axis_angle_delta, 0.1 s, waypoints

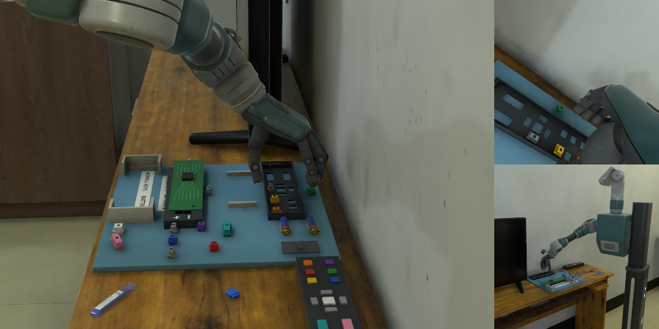R 612 -75 58, 0 0 -100, 97 -26 0, 67, tips 15 6 124, 21 88 125, 4 88 125, -12 88 122, -28 90 109. Base. Camera 253 -1047 516, 27 88 -39, 95 -30 -1

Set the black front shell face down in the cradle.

position: 0.0 0.0 -0.3; rotation: 0.28 0.53 -0.80 0.2; gripper: 6.8; thumb: 0.0 -0.1 0.0; index: 0.0 0.0 0.0; middle: 0.0 0.0 0.0; ring: 0.0 0.0 0.0; little: 0.0 0.0 0.0
base: 0.0 0.0 0.0
